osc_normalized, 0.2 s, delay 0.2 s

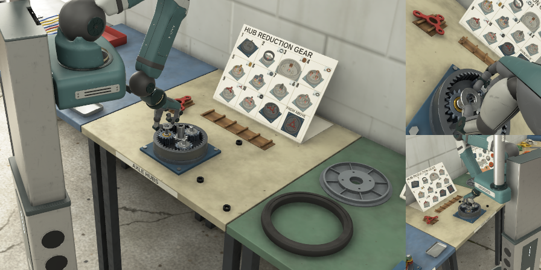R 336 127 87, -2 7 -100, 96 27 0, 19, tips 17 22 107, 17 69 108, 7 43 65. Base. Camera -263 -1368 1084, 37 76 -54, 91 -42 3

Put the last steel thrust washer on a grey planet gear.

[-0.001, 0.000, -0.019, 0.000, 0.000, 0.000, 0.91, 0.000, 0.000, 0.000, 0.000, 0.000, 0.000, 0.000, 0.000, 0.000, 0.000, 0.000, 0.000]
